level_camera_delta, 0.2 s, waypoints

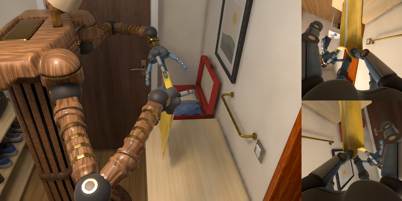R 92 743 1037, 24 58 78, -35 -70 63, 0, tips 0 -5 181, 116 0 177, 0 12 182, -116 0 177. L 80 739 1274, 31 58 -75, 30 69 66, 0, tips 0 9 181, 115 0 177, 1 -8 183, -115 0 177. Base. Camera 1341, 0 58 81, 100 1 0

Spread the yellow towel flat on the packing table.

R500500500t500526483i500500500m500460471r499500500 L500500500t500473482i500500500m500541471r500500500 B500500500
